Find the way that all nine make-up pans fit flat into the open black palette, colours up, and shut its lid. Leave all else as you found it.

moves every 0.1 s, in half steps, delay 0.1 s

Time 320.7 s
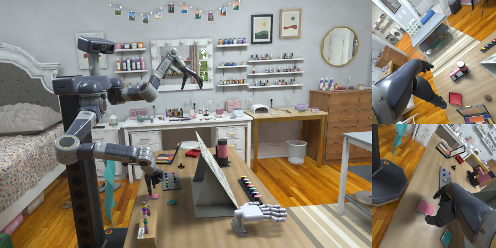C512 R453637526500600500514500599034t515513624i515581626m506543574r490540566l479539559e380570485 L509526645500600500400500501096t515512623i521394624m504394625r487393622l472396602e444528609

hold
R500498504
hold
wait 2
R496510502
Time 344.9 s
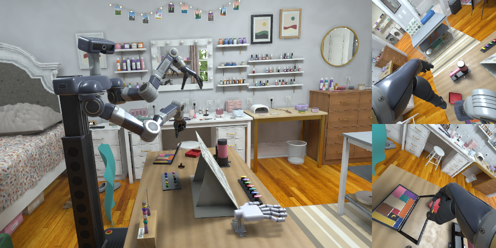C512 R485605651494600497512504599019t515523625i515571625m506543574r490540566l478539560e449574563 L509527645500600500400500501096t515512623i521394624m504394625r487393622l472396602e444528609

R524572485505500493500e487524486
R505560495
R498534500
hold
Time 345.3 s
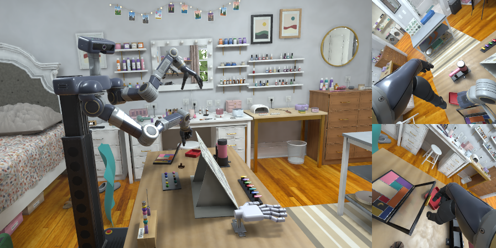C512 R493619647500600501512499599019t515523625i515571625m506543574r490540566l478539560e447579559 L509526645500600500400500501096t515512623i521394624m504394625r487393622l472396602e444528609

R498500500
hold
R492496499
R471484503498500500500
R451474506
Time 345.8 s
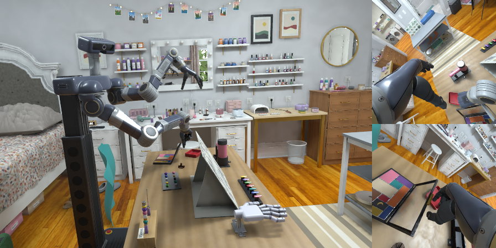C512 R491620647500600500512500599019t515523625i515571625m506543574r490540566l478539560e446580559 L509527645500600500400500501096t515512623i521394624m504394625r487393622l472396602e444528609

R439472509
R434478510
R428486510
R424496511i500499501
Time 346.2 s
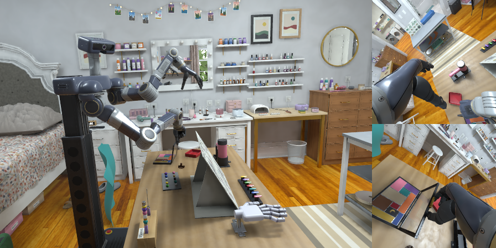C512 R480615649500600500512500599019t515523625i515571625m506543574r490540566l478539560e444583557 L509527645500600500400500501096t515512623i521394624m504394625r487393622l472396602e444528609

R422508511e483522492
R424518511
R430530510
R434538510
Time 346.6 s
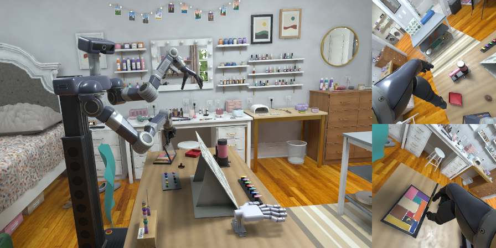C512 R464617652500600500512500599019t515523625i515571626m506543574r490540566l478539560e440588556 L509527645500600500400500501096t515512623i521394624m504394625r487393622l472396602e444528609

R445544508
R455546507
R463548504
R471546503
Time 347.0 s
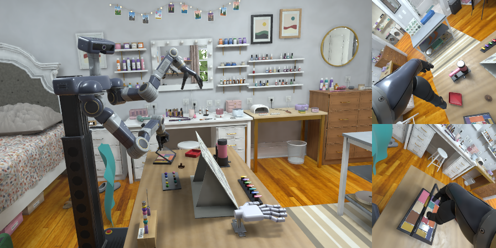C512 R451627654500600500512500599019t515523625i515571626m506543574r490540566l478539560e432595555 L509526645500600500400500501096t515512623i521394624m504394625r487393622l472396602e444528609

R482538502
R488532503
R490526501
R494518499
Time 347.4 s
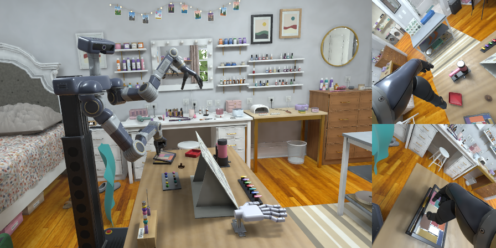C512 R448636654500600500512500599019t515523625i515571626m506543574r490540566l478539560e428598555 L509527645500600500400500501096t515512623i521394624m504394625r487393622l472396602e444528609

R496512500
R496510500
R498508500
R498506500
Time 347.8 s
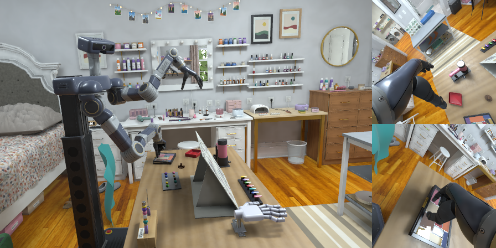C512 R447638654500600500512500599019t515523625i515571626m506543574r490540566l478539560e427599554 L509527645500600500400500501096t515512623i521394624m504394625r487393622l472396602e444528609

hold
R498502500
hold
hold
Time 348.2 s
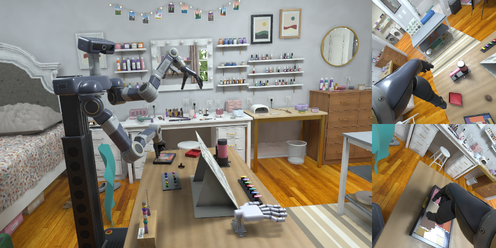C512 R447640654500600500512500599019t515523625i515571626m506543574r490540566l478539560e427599554 L509527645500600500400500501096t515512623i521394624m504394625r487393622l472396602e444528609

R498500500i500500499
R498502500
hold
R498502500
hold
R498504500
hold
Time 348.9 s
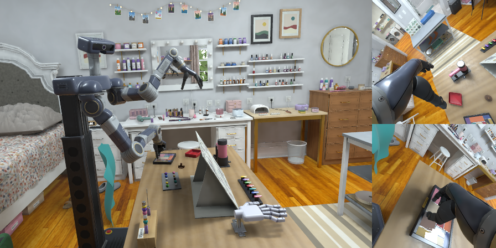C512 R447640655500600500512500599019t515523625i515570625m506543574r490540566l478539560e427599554 L508526645500600500400500501096t515512623i521394624m504394625r487393622l472396602e444528609

hold
R498484498500502500500t500491500i500510501e508494497
R498460496500504500500t500480499i500521500
R500430484500510500500t500475499i500525499
R502416466500518500500t500475499i500521499
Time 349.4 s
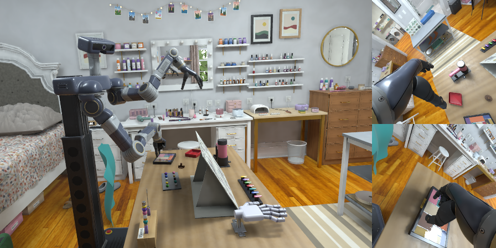C512 R447632653500600500516501599047t515505624i515590625m506543574r490540566l478539560e429598554 L509527645500600500400500501096t515512623i521394624m504394625r487393622l472396602e444528609

R505414438500522500500t500483499i500515499
R506424414500522500500i500508499
R508438398500522500500
R509452388498524500500e460518447
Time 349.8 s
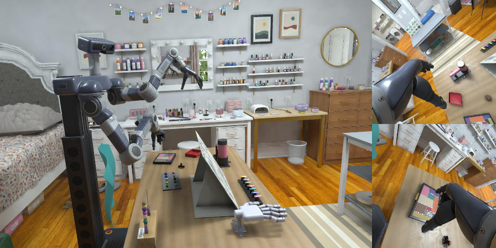C512 R449617639500600501530499595070t515488623i515605624m506543574r490540566l478539560e426599548 L509527645500600500400500501096t515512623i521394624m504394625r487393622l472396602e444528609

R509464384498524500500
R509472384498522502500
R509478392498520502500
R507484406498518500500
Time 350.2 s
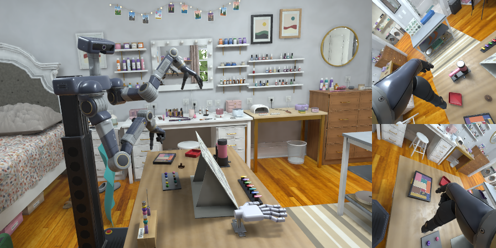C512 R451608611500600501548499588071t515488623i515606624m506543574r490540566l478539560e409606536 L509526645500600500400500501096t515512623i521394624m504394625r487393622l472396602e444528609

R504492428498514500500
R502496450498510502500
R501498476
R499498494
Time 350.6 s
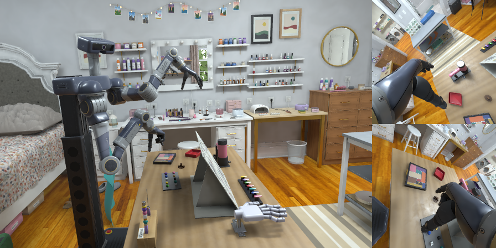C512 R452607600500600501555500584071t515488623i515606624m506543574r490540566l478539560e401608536 L508526645500600500400500501096t515512623i521394624m504394625r487393622l472396602e444528609

hold
hold
hold
hold
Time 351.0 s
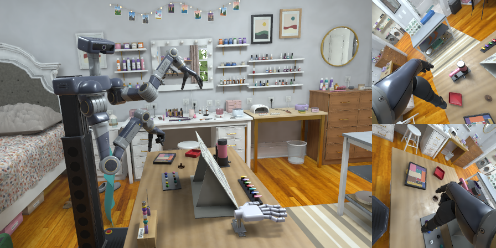C512 R452607600500600500555500584071t515488623i515606624m506543574r490540566l478539560e402608536 L509527645500600500400500501096t515512623i521394624m504394625r487393622l472396602e444528609

hold
hold
hold
hold
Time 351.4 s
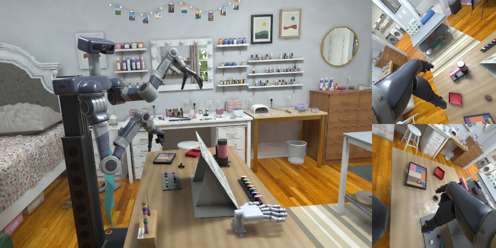C512 R452607600500600500555500584071t515488623i515606624m506543574r490540566l478539560e402608536 L509527645500600500400500501096t515512623i521394624m504394625r487393622l472396602e444528609

hold
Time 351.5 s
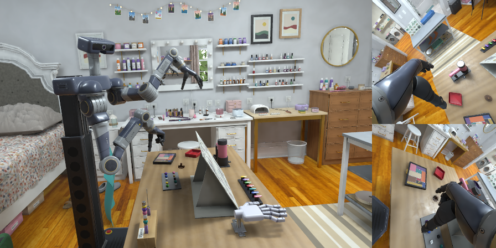C512 R452607600500600500555500584071t515488623i515606624m506543574r490540566l478539560e402608536 L509527645500600500400500501096t515512623i521394624m504394625r487393622l472396602e444528609

hold
hold
hold
hold
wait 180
done
